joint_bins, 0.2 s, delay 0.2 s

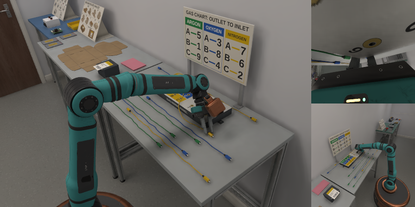R joints 2 8 102 -38 86 118, 675 -152 897, -22 -60 -77, 94 -35 0, 20. Base. Camera 20 -823 1717, 41 71 -57, 83 -55 -8

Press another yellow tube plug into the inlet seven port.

129 127 129 128 127 127 45 128 128 128
